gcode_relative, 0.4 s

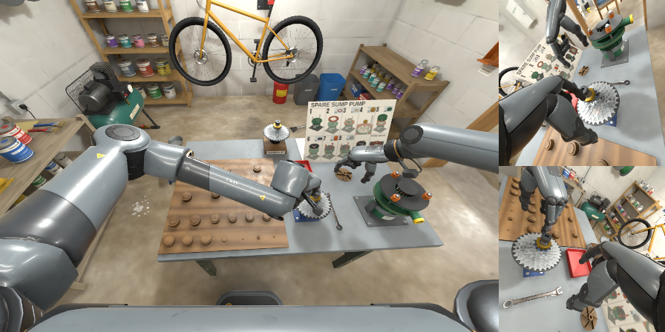R 501 -356 210, 0 -1 -100, 61 80 -1, 50, tips 16 1 124, 28 91 125, 6 44 75, -13 40 66. L 423 -181 182, 1 0 -100, -67 74 0, 46, tips 17 -1 124, 27 -83 126, 6 -44 75, -13 -40 67. Base. Head 0 50. Camera 122 1 706, 64 0 -77, 0 -100 0

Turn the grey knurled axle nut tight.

T1 G91 G1 X-1.3 Y-1.4 Z0.4 A0.0 B0.0 C0.0 S49.7
T2 G91 G1 X0.4 Y-14.0 Z-0.9 A0.0 B0.0 C0.0 S51.5
T2 M100 (index) 0.2 -1.6 -0.2
M100 (base) 0.5 0.0 0.2
